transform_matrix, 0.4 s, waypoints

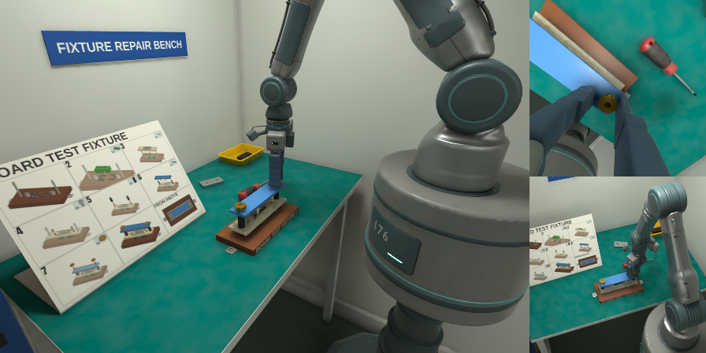R 305 -319 109, 0 0 -100, -47 -88 0, 38. Base. Camera 589 408 483, -29 -86 -43, -95 32 0
matrix: 0.884 -0.468 0.001 0.305 -0.468 -0.884 -0.004 -0.319 0.003 0.003 -1.000 0.109; gripper: 0.038
base: 0.000 0.000 0.000

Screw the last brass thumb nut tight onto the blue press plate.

matrix: 1.000 -0.001 0.002 0.316 -0.001 -1.000 -0.001 -0.323 0.002 0.001 -1.000 0.108
